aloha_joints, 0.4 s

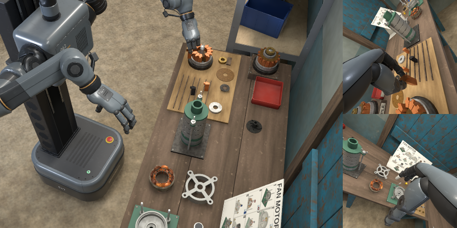R joints 39 102 -1 128 97 -85 48, 478 -288 1185, 0 0 -100, 100 0 0, 96, tips 17 -13 122, 29 106 123, 6 107 125, -18 107 121. L joints 96 114 -103 128 112 -33 -35, 510 329 961, 23 5 -97, -60 79 -10, 1, tips 16 -32 123, 24 -55 125, 6 -45 63, -14 -43 56. Torso joints 590. Base. Camera 877 -877 2143, -20 56 -80, 91 41 5
[1.670, 1.986, -1.795, 2.240, 1.957, -0.572, -0.604, 0.01, 0.016, -0.032, 0.123, 0.024, -0.055, 0.125, 0.006, -0.045, 0.063, -0.014, -0.043, 0.056, 0.686, 1.776, -0.010, 2.228, 1.691, -1.490, 0.839, 1.00, 0.017, -0.013, 0.122, 0.029, 0.106, 0.123, 0.006, 0.107, 0.125, -0.018, 0.107, 0.121, 0.590, 0.000, 0.000, 0.000]

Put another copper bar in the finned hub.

[1.777, 2.073, -1.936, 2.112, 2.123, -0.650, -0.841, 0.00, 0.018, -0.041, 0.121, 0.023, -0.047, 0.122, 0.006, -0.045, 0.064, -0.013, -0.043, 0.056, 0.680, 1.778, -0.006, 2.228, 1.691, -1.486, 0.838, 1.00, 0.017, -0.013, 0.122, 0.029, 0.106, 0.124, 0.006, 0.107, 0.125, -0.018, 0.107, 0.121, 0.591, 0.000, 0.000, 0.000]
